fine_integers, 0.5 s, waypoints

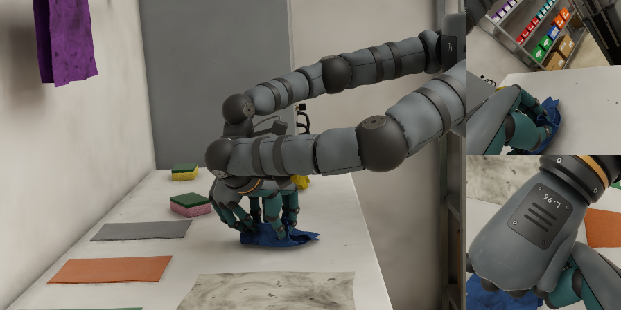R 501 68 37, -28 -33 -90, 52 74 -43, 0, tips 16 34 124, 21 48 125, 4 48 126, -13 47 122, -27 49 109. L 438 106 38, -6 -24 -97, 58 78 -23, 0, tips 14 -38 124, 20 -53 124, 4 -50 127, -13 -47 121, -27 -49 109. Camera 380 1201 401, 13 -97 -19, -99 -11 -8
50060,6831,3730,-8874,-27734,6110,0,1612,3367,12399,2097,4848,12506,438,4758,12560,-1275,4698,12191,-2713,4879,10875,43767,10558,3808,9581,29472,-3917,0,1427,-3847,12370,1954,-5295,12352,406,-5046,12664,-1289,-4675,12118,-2723,-4887,10940

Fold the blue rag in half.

48136,4391,9039,-10744,-28205,2935,0,2088,7655,10057,1788,2411,11172,571,3473,11850,-1272,4776,12187,-2745,4919,10921,42591,8922,9140,11265,28748,-2654,0,2127,-7815,10040,1989,-3481,11446,569,-3475,11813,-1288,-4661,12114,-2710,-4947,10939
